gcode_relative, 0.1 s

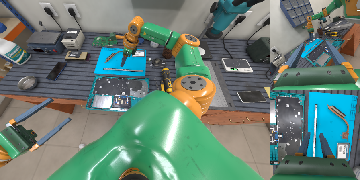R 439 -235 848, 26 23 -94, 68 -74 1, 33. L 318 120 970, 11 -99 -7, -95 -8 -31, 80. Camera 99 -40 1279, 31 -27 -91, -65 -76 0

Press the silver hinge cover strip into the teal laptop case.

T1 G91 G1 X1.5 Y1.8 Z-8.8
